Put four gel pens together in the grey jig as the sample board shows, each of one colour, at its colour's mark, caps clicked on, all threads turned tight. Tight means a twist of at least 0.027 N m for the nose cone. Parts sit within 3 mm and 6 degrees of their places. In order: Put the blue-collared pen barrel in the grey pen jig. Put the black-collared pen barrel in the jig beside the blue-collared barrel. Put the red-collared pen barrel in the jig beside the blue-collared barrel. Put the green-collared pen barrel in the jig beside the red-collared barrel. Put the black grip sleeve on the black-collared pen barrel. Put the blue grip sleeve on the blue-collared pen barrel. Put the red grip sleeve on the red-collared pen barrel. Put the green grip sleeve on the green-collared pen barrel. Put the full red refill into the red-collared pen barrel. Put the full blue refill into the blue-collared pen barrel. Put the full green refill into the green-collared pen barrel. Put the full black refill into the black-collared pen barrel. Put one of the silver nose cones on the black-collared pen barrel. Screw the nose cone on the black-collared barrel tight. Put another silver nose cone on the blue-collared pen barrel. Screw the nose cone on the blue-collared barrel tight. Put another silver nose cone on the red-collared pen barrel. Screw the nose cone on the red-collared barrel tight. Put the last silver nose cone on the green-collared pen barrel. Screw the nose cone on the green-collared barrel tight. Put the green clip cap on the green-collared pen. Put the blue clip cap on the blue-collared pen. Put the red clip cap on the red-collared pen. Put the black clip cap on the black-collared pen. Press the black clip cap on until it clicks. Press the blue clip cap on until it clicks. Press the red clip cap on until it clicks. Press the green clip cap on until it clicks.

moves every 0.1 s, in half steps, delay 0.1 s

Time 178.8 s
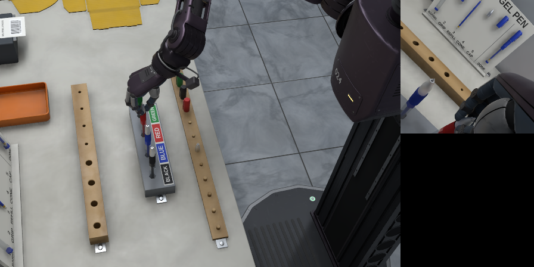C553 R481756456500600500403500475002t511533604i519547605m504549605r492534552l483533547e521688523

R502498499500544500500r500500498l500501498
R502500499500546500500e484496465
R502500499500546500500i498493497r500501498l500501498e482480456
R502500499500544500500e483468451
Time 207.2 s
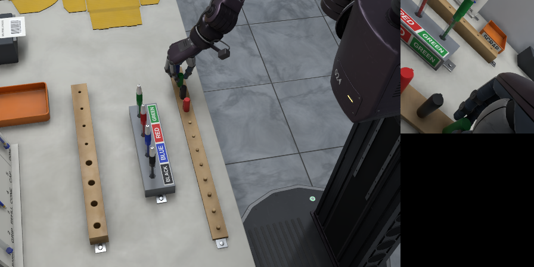C553 R502778502500600500402500480010t513525605i521547607m505548606r492534555l482533550e555697555

hold
Rm500499499r500500497l500500498
R502492499m500498499l500500498
R499482498t500504499
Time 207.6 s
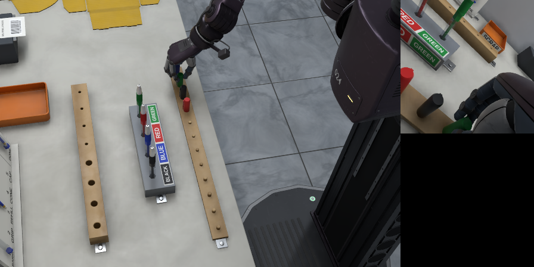C553 R502778502500600500402500480009t513526604i520547606m505550605r492534553l482533548e555697555

R497464495
R494448492r499501499l500501499
R485432479
R474422462e485492493
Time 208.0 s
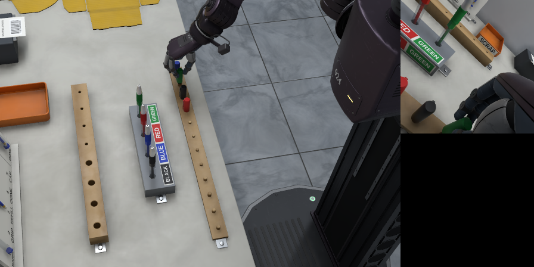C553 R502772501500600500402500480009t512526604i520548605m505550605r492534552l482533547e558697556

R461420447
R455420438
R452422436
R452424436e438474462
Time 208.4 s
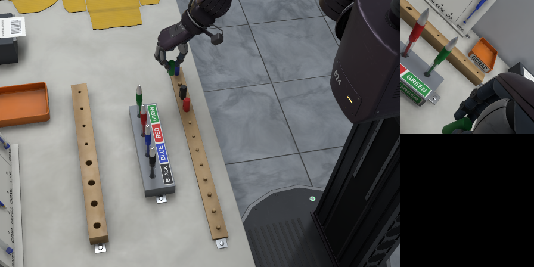C553 R495757493500600500402500480009t512526604i520548605m505550605r491535551l482534546e552694553

R450428435
R449434433
R452448433
R457470440
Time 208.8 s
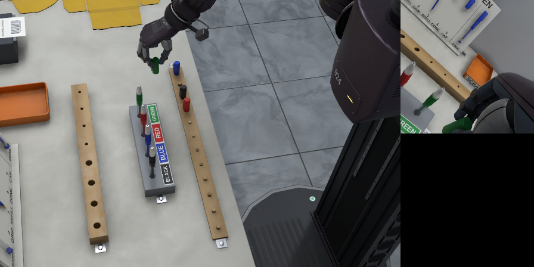C553 R486743481500600500402500480009t512526604i520548605m505550605r491535551l482534546e539688545

R466492453
R476508468
R488512482
hold
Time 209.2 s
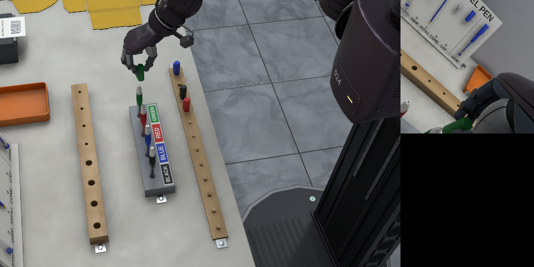C553 R478740471500600500402500480009t512526604i520548605m505550605r491535551l482534546e531685537

hold
hold
hold
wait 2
Rt502504499
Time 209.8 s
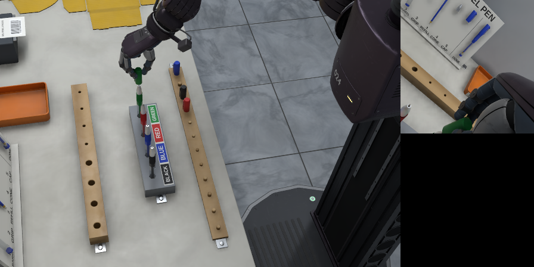C553 R478741470500600500402500480009t512526604i520548605m505550605r491535551l482534546e530686536

R503498498
hold
hold
hold
